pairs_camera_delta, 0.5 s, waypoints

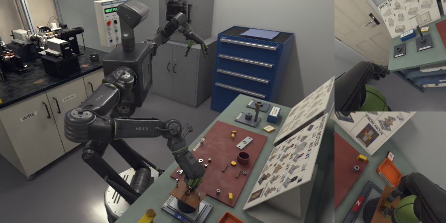R 86 267 842, -9 91 39, 80 31 -52, 1, tips 15 35 125, 16 57 126, 6 45 63, -10 42 56, -22 42 51. L 171 -338 1412, 1 85 53, -99 -7 13, 96, tips 15 12 123, 21 -106 124, 4 -106 125, -13 -107 122, -28 -104 102. Base. Camera 775, -1 -85 -53

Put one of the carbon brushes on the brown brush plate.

R: position x=+0 y=-1 z=+0 grip=+6 thumb thumb_x=+0 thumb_y=-5 thumb_z=+0 index index_x=+0 index_y=+5 index_z=+0 middle middle_x=+0 middle_y=+0 middle_z=+1 ring ring_x=+0 ring_y=+0 ring_z=+0 little little_x=+1 little_y=-1 little_z=+1 | L: position x=+0 y=+0 z=+0 rotation rx=+0.0 ry=-0.1 rz=+0.1 thumb thumb_x=+0 thumb_y=+0 thumb_z=+0 | base forward=+0 left=+0 turn_left=+0.0
